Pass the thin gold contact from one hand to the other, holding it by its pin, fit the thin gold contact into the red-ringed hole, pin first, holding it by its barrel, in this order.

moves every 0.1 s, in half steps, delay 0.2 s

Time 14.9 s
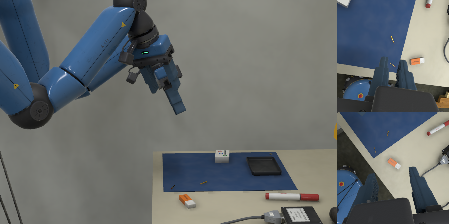C516 R499584582534591524589477461050e430578532 L509611622542587475510468406016e417594613

R507520547483500522500 L507402527533552455500
R507522536484500520500 L506402525538550456500
R505522526487500516500 L505402522542548456500
R502518514490500513500 L504402520545546457500
R501514506493500509500 L504404516547544458500
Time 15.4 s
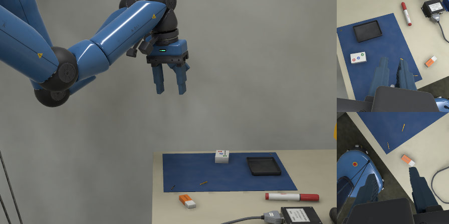C516 R502591598509599507593494463050e441561546 L511581632564571470450508414016e422592619

R501510502494500507500 L504408509550542459500
R500506500 L502422506544534466500
L501438502534526473500
R499498498500500500500 L500456500524520481500
R499498498 L500470500519514488500
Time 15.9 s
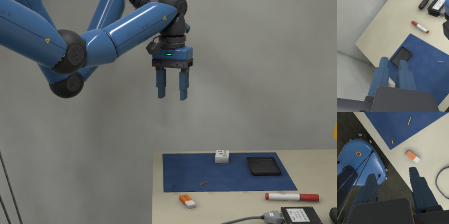C516 R503594600500600500593500463050e444554549 L512556635576558471436562455016e430588627

L500484500510506493500
hold
hold
hold
hold
R500506500 L497506499
